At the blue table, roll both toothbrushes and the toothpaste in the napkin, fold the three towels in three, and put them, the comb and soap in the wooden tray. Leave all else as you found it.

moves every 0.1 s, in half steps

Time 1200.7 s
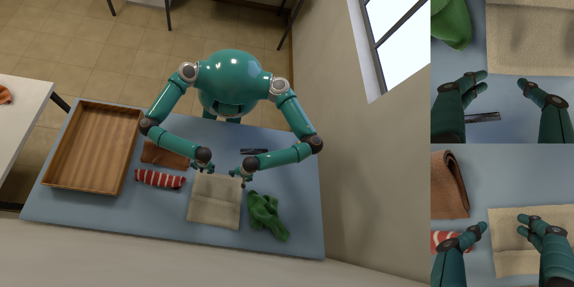C566 R510755321502600499598498483052t500465646i512534647m488534647e445708358 L562758313502600500401502517051t500535645i512467647m488466647e631692337

hold
hold
hold
hold
R503526501 L499524503
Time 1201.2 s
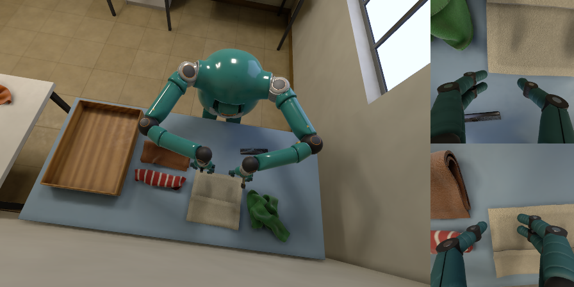C566 R510756321502600499598498483052t500465646i512534647m488534647e445708358 L562758312502600500401502517051t500535645i512467647m488466647e630692337

R505554502 L498550505
R505566502 L498560507
R505558502 L499554504
R503540503 L499540503
R501522502 L498522501
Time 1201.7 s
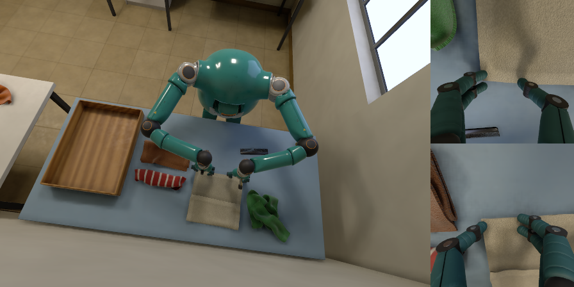C566 R511770322502600499599498483052t500465646i512534647m488534647e446716360 L561771314502600500401502517051t500535645i512467647m488466647e630699337

R500514500 L500514500
R500514500 L500512500
L500506500
Li500499500
R500504500502500499500
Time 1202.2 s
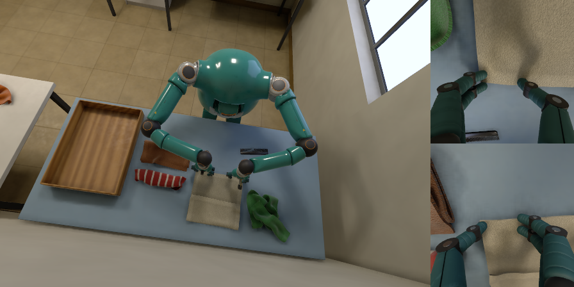C566 R511772322502600499599498483052t500465645i512534647m488534646e446717360 L561773314502600500401502517051t500535645i512466647m488466647e629700337

Rm500501500
Ri500499500 Li500501500
R502506499t500506499i500495499m500496500 L500504500t500494499i500505499m500505499
Rt500513498i500490498m500490499 L498504501t500487497i500510498m500510498
R504504499t500520495i500485496m500485497 L496504501t500480495i500516497m500515497
R504504499t500521494i500483496m500482496 L496504501t500479494i500517496m500516496
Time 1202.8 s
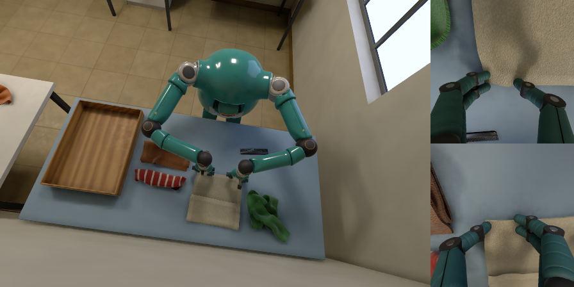C566 R512772322502600499599498483034t500476643i512525645m488528646e447717360 L560773314502600500401502517032t500524643i512475645m488475645e629700337

R504504499t500515496m500484497 L496502499t500485496i500514497m500513497
R504502501t500506499i500493500m500491499 L496500499t500493499i500507499m500507499
Rt500498502i500500501m500498501 L496498501t500501502i500500501m500500502
R502500499t500491504i500506503m500504502 L496500501t500508504i500494503m500494503
R504502499t500487505i500510503m500507503 L494500502t500512505i500490504m500491504
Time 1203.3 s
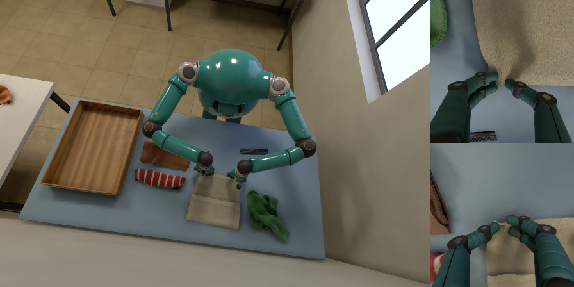C566 R513772322502600500599498483013t500486642i512515644m488517644e448717359 L559773314502600500401502517012t500514642i512485644m488484644e628700336

R506502500t500490504i500507503m500506503 Li500493503m500494503
Rt500493503 L496502501t500508503i500494502m500496502
R504504499 L496504499t500503501i500497501
R504504499t500506499i500495499m500497500 L496504499t500496499i500503500m500504499
R504506499t500514495i500489496m500491497 L496504501t500489497i500508498m500508498
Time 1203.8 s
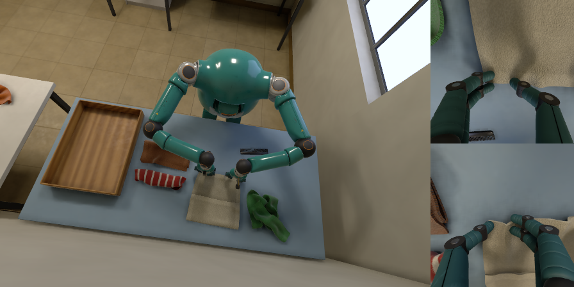C566 R514772321502600500598498483026t500478645i512522647m488520646e449717359 L558773314502600500401502517024t500521645i512479646m488479647e627700336

R506506498t500521491i500484494m500485495 L494504502t500483494i500514496m500514496
R504504499t500518492i500486495m500486495 Lt500482493i500515495m500515495
R504500499t500511496i500490497m500489497 L496502499t500486494i500512496m500512496
R504500499i500492498 L496500499i500510497m500510497
R506500498t500509497m500491498 L494500502t500490496i500510497
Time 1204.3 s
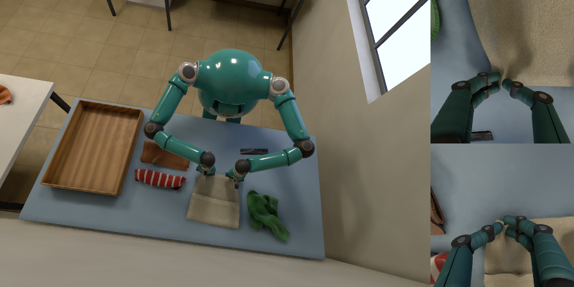C566 R515772321502600500598498483000t500493641i512510643m488510643e450717358 L557773315502600500401502517001t500508641i512490644m488490644e626701336

R506500500t500510496i500491497m500490497 L494502502t500489496i500510497
R506502500 L494502500t500488495i500511496m500511496
R508502499t500511495i500490496m500489496 L492502501
Rt500512495 Lt500488494i500512495m500512495
Ri500490496
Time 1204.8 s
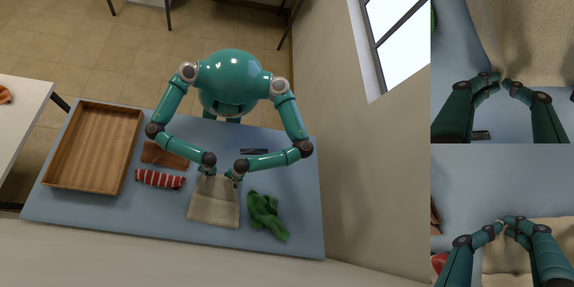C566 R517772321502600500598498483000t500493642i512509644m488509644e451717357 L555773315502600500401502517001t500508642i512490644m488490645e624701335

Ri500489496 Lt500487494
Rt500512494
Rt500513494m500488496
Ri500488495m500488495
Li500513495m500513495
Rt500514493m500488495
R500502500500498500500 L501500502
R500492506500494500500 L502490512500496500500
R502482516500492500500 L505482526500492500500
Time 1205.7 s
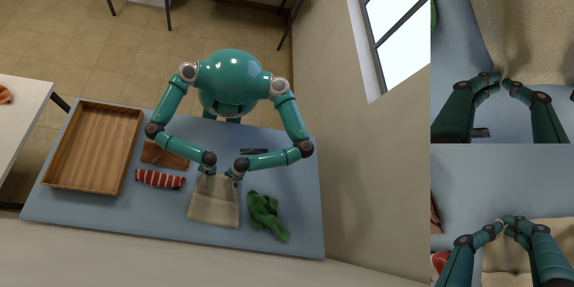C566 R517771322502600500599498486000t500493642i512509645m488509645e451717357 L555772317502600500401502515001t500508642i512490645m488490645e625700336

R504482528500494500500i500488495m500487494 L507484538500494500500i500513495
R506490540 L508492548t500486493
R506498553 L510498558
R507498563i500488495 L511498566m500513494
R509498569 L511498568i500513494
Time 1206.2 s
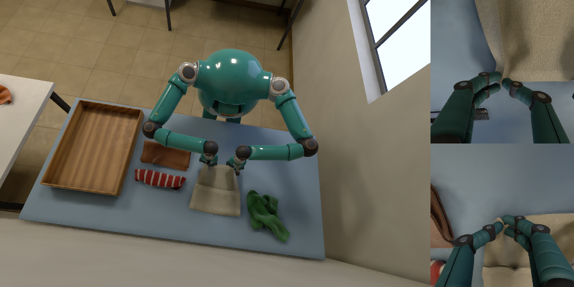C566 R519768336502600499599498488000t500493642i512509645m488509645e448717359 L558769332502600499401502513001t500508642i512490645m488490645e630699337

R511498573e491502505 L512500570
R509500573t500514493 L510502571
R509500567 L509500562e503496501
R507500557 L508500552e500494500
R506500542 L506500540
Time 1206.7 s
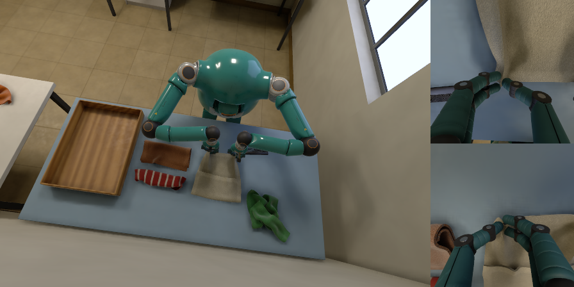C566 R521768354502600499599498487000t500493643i512509645m488509645e446719360 L560769349502600499401502513001t500508642i512490645m488490645e631698338

R504500524 L504500522
R501500508i500487494
L501500502502498499500
hold
hold
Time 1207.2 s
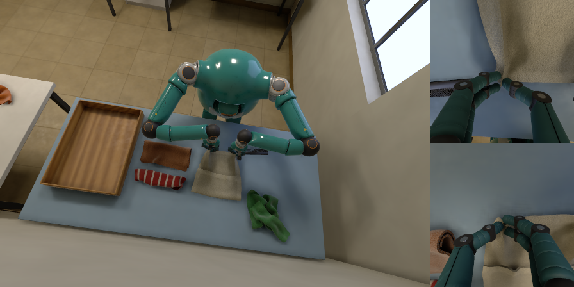C566 R521768356502600500599498487000t500493643i512509645m488509645e446719360 L560769351502600500401502512001t500508642i512490645m488490645e631699338

R499482490504500499500 L499482490503502501500
R497464480506500500500 L495464480506502500500
R498456475506500500500 L495456474506500500500
R496458472506500500500 L494458472506500500500
R497462467508500499500 L496462470508500499500
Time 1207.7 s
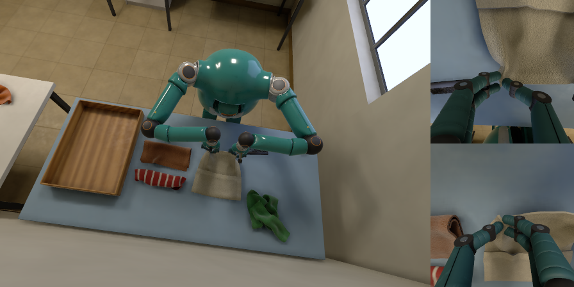C566 R521758350502600505599498487000t500493643i512508645m488509645e447714359 L559759345502600506401501513001t500508642i512490645m488490645e632694338

R496468465508500499500e501466491 L496468465509500501500
R495472462508500499500e499456492 L495472462510500503500
R494474458508500499500e502466493 L494474458510498503500
R494480458508500499500e508482493 L494478458510498503500
R495484457508500499500 L494484458510500503500
